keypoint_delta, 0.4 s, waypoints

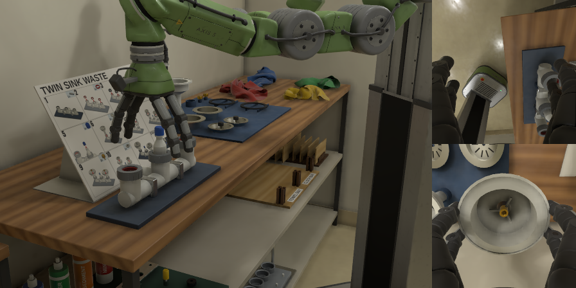R -218 266 1707, -1 100 1, -43 0 -90, 105, tips 19 -61 148, 18 60 147, -18 59 147, -18 -60 147. L -121 280 889, 0 100 0, -83 0 56, 126, tips 18 74 147, 18 -74 147, -18 -74 147, -18 74 147. Base. Camera 492, 0 31 95, 100 0 0

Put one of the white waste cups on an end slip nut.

R495388399492501488514501511t500515502i500474502m500477502r500527502 L500489501 B500500500
